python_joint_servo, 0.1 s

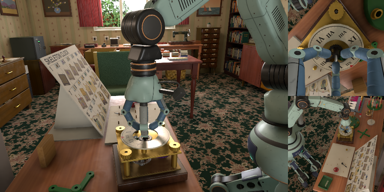R joints -47 23 88 -9 61 4, 354 382 103, -1 1 -100, 68 73 0, 24, tips 0 -20 132, 17 10 132, -18 10 133. Torso joints 143. Base. Camera 200 816 360, 32 -89 -33, -94 -33 -2
arm.servo_j([-0.824, 0.401, 1.540, -0.157, 1.064, 0.067])
arm.gripper.move(0.024)
arm.move_thumb(0.000, -0.020, 0.132)
arm.move_index(0.017, 0.010, 0.132)
arm.move_middle(-0.018, 0.010, 0.133)
torso.move(0.143)
base.move(0.000, 0.000, 0.000)

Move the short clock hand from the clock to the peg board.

arm.servo_j([-0.823, 0.406, 1.549, -0.158, 1.050, 0.069])
